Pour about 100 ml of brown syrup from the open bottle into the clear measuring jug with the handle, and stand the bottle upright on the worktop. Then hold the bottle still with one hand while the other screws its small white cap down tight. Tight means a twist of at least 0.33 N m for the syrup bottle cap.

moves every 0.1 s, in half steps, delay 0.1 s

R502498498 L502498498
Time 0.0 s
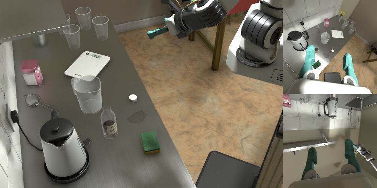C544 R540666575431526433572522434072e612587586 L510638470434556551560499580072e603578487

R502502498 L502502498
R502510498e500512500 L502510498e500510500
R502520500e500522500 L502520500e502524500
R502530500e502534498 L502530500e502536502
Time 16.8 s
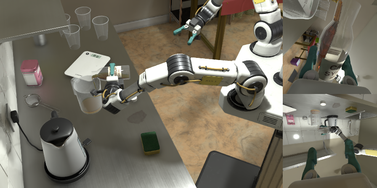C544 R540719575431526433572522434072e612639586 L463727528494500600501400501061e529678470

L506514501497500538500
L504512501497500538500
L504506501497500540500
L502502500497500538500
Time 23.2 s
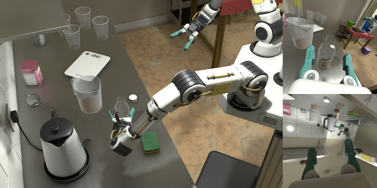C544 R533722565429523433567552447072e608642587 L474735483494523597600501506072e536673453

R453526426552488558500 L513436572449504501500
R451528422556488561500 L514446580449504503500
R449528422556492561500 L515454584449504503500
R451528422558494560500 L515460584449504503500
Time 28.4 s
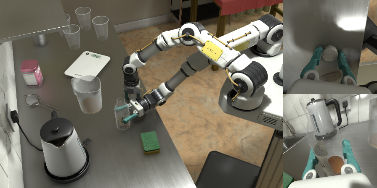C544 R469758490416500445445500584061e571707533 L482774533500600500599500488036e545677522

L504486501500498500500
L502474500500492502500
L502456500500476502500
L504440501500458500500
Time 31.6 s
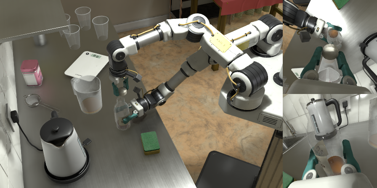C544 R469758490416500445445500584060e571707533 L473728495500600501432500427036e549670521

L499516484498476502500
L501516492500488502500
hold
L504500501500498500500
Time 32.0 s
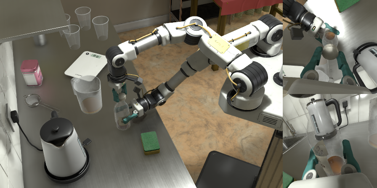C544 R469758490416500445445500584060e571707533 L472732492500600500444500417036e546673521

hold
hold
L499498504
L497500504
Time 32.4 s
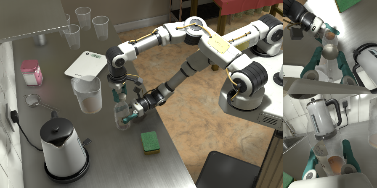C544 R469758490416500445445500584060e571707533 L472732492500600500445500416036e546673521

hold
L502502502502498500500
L504502503
L504502501500500500500
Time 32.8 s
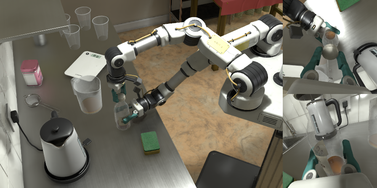C544 R469758490416500445445500584060e571707533 L472732493500600501446500416036e546673520

L504504501
hold
L504500501
hold
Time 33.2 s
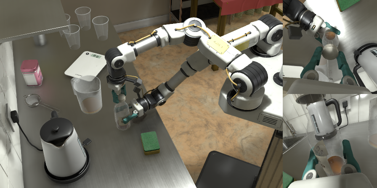C544 R469758490416500445445500584060e571707533 L472733493500600500445500416036e546674520

hold
hold
L502502500
L502506500
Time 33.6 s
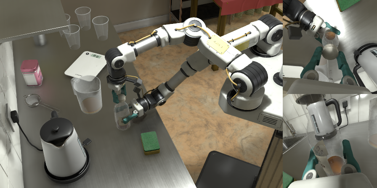C544 R469758490416500445445500584060e571707533 L472733493500600500445500416036e546674520

L504508501
L504506501
L504506501
L504506503500502500500
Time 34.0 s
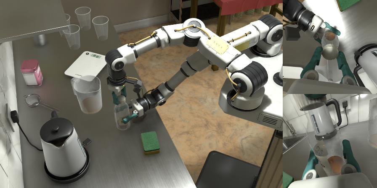C544 R469758490416500445445500584061e571707533 L472735492500600500445500416036e545675521

R502498500 L504506503500516500500
L504506503500536500500
R502498500 L504504503500560500500
L504504503500580498500
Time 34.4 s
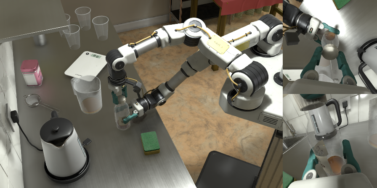C544 R469758490416500445445500584060e571708534 L472735493499600500432500427036e546674521

L506504503500598500500
L508502503500608500500
L508502503500614500500
L506502501500616500500
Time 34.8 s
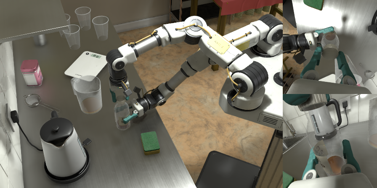C544 R469758490416500445445500584060e571708534 L472736493500600500401500489036e546671519

L506504501500614500500
L506502501500612500500
L506502499500612500500
L506504499500614500500
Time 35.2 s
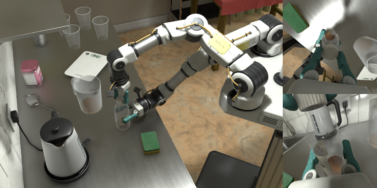C544 R469758490416500445445500584060e571708534 L473736493500600500424500565036e546668517

L504504499502614500500
L504502499500614500500
L504502499500612500500
L504504499502614500500
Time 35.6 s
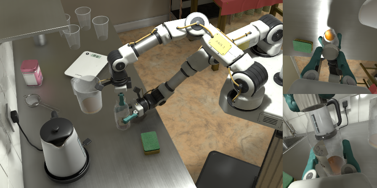C544 R469758490416500445445500584060e571707533 L473736492500600500506500600036e547663513

L502502498502614500500
L502502500500614500500
L500502500500614500500
L502502500502614500500
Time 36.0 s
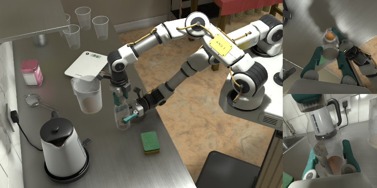C544 R469758490416500445445500584060e571707533 L473736491500600500577500564036e546660509

L500502500502614500500
L500502502500612500500
L500502502500602500500
L502502502500588500500
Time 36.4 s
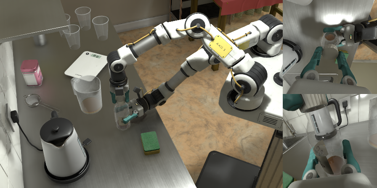C544 R469758490416500445445500584060e571707533 L472736491500600500600500491036e546657505

L502502502500570500500
L502504502500556500500
L502504502500542500500
L504502503500532500500
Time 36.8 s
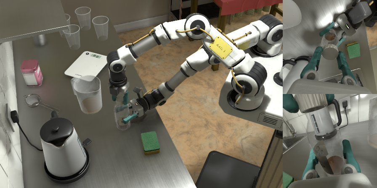C544 R469758490416500445445500584060e571708533 L472736491500600500587500451036e545656503

L504502503500524500500
L504502503500518498500
L504502503500512498500
hold
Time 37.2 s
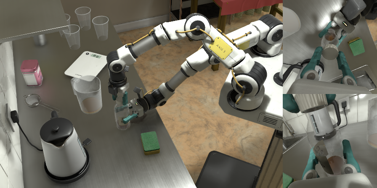C544 R469758490415500447447500585060e571707533 L472736491500600500582500442036e545656502

hold
L504502501500506500500
hold
hold
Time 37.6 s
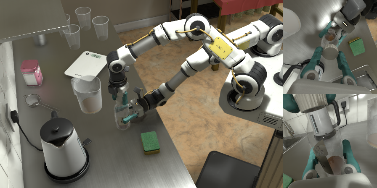C544 R469758490415500447447500585061e571707533 L472736491500600500581500442036e545656502

L502498500500500500500
hold
hold
hold
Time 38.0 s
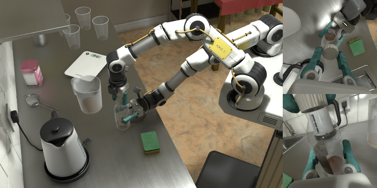C544 R469758490416500446446500584061e571707533 L472736491500600500582500443036e545656502

R504498501500498500512 L504498503500504500536
hold
hold
hold
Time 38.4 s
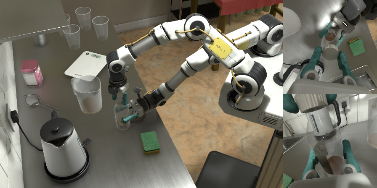C544 R469758490416500446446500584061e571707533 L472736491500600500582500443048e545656502

hold
hold
hold
R509496506 L504494501500502500500
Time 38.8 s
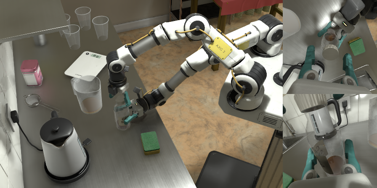C544 R469758490416500446446500584072e571707533 L472736491500600500581500442072e545656502

R515496509 L506488501500504500500
R526494515 L508476501500504500500e506500511
R534494523 L510460502
R547488531e508454481 L516446503e506494503
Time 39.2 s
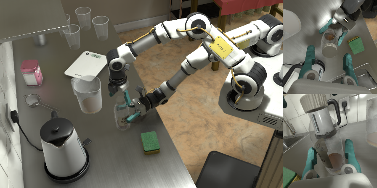C544 R472758492416501446446500584072e571703533 L472733491500600500580500440072e546656503

R556482537e516450466 L526436505e527470499
R554476538e515450472 L534442504e532468504
R547472533 L536454505e531474510
R534478525 L530470505e523486508
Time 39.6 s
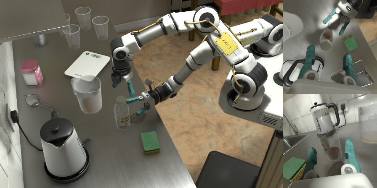C544 R484754500416501446446500584072e574689527 L478720492500600501580501440072e554649504

R519484516 L520482504
R511490508 L512490502
hold
hold
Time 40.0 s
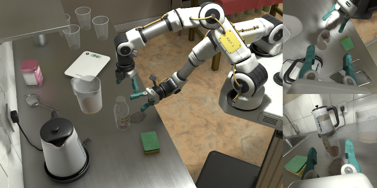C544 R487752502416501446446500584072e575686527 L480718492500600500580500440072e556647504

hold
hold
hold
hold
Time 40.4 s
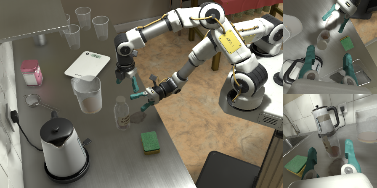C544 R487752502416500446446500584072e575686527 L481718492500600500580500440072e557647504

hold
hold
hold
hold
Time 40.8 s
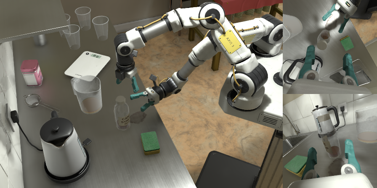C544 R487752502416500446446500584072e575686527 L481718492500600500580500440072e557647504

hold
hold
R502498500
hold
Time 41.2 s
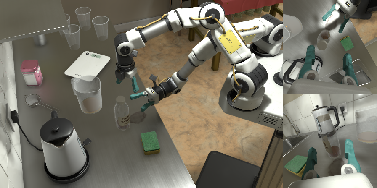C544 R487752502416500446446500584072e575686527 L481718492500600500580500440072e557647504

hold
hold
hold
hold
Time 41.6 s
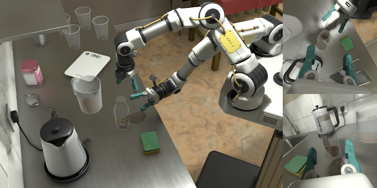C544 R486752502416500446446500584072e575686527 L481718492500600500580500440072e557647504

done
